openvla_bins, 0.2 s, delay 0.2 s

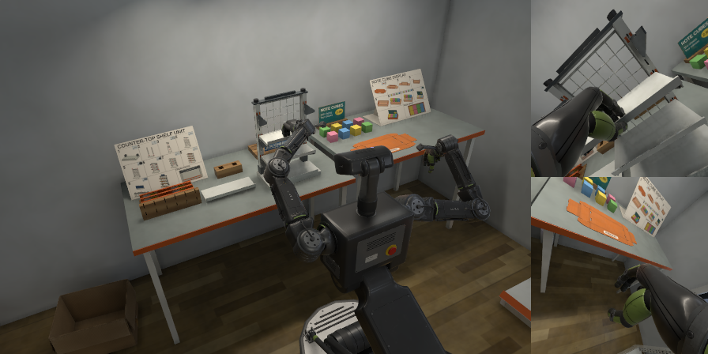R 780 -47 1714, 9 80 60, 10 -60 79, 42, tips 15 18 124, 24 75 125, 6 75 125, -10 40 66, -21 39 59. L 133 -205 1786, -12 51 85, 32 83 -45, 0, tips 15 -38 124, 22 -53 126, 3 -52 124, -13 -53 122, -27 -50 109. Base. Camera 1798, -7 -84 -53

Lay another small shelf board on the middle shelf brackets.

128 128 128 128 128 128 112 128 128 128 128 128 128 128 128 128 128 128 128 128 128 128 128 128 128 128 128 128 72 128 137 127 128 118 127 128 119 128 129 123 127 127 119 129 128 128 128
